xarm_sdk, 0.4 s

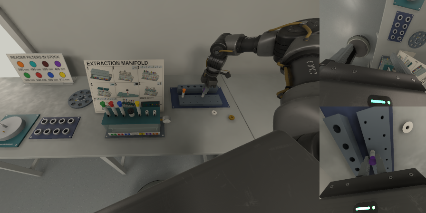R 533 -490 77, 0 0 -100, -94 34 0, 19. L 420 419 380, -1 0 -100, 92 -39 0, 110. Base. Head -21 52. Camera 120 -27 621, 57 -22 -79, -36 -93 0
right.set_servo_cartesian([532.9, -490.4, 76.6, 180.0, 0.1, -109.8])
right.set_gripper_position(147)
left.set_servo_cartesian([420.2, 419.4, 380.4, -179.8, 0.3, 67.1])
left.set_gripper_position(850)
base.move(0.0, 0.0, 0.0)
head.move(-21.2, 51.9)

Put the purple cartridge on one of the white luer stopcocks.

right.set_servo_cartesian([532.0, -488.1, 136.2, 180.1, 0.1, -109.8])
right.set_gripper_position(119)
left.set_servo_cartesian([420.1, 419.4, 380.4, -179.8, 0.3, 67.1])
head.move(-21.1, 51.9)
